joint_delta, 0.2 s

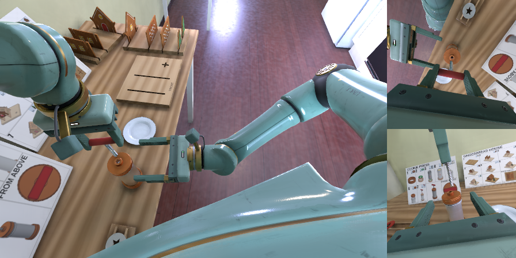R joints 62 39 -119 116 -77 -41 -34, 323 28 147, 35 94 -3, 94 -35 2, 86. L joints 108 29 -106 122 124 -90 103, 348 85 238, 0 0 -100, 25 97 -1, 57. Torso joints 426. Base. Camera 103 -25 588, 49 -20 -85, -37 -93 0

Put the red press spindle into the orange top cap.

R500500500499499500501500 L497502500501494502499490 B500500500
